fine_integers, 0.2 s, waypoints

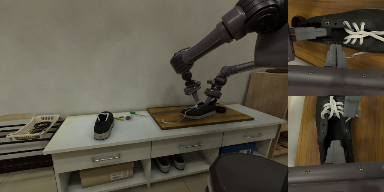R 494 8 501, -9 57 -82, 99 16 0, 0. L 515 74 534, -6 -49 -87, -4 87 -48, 1. Base. Camera -331 704 808, 94 -25 -25, -25 -97 2
49408,814,50084,-17025,-19960,-5357,0,51459,7444,53444,351,-29784,7707,131,0,0,0

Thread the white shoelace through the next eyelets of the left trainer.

49400,832,50106,-17047,-19963,-5364,2,51772,7478,53254,-113,-28386,7937,247,7,2,2
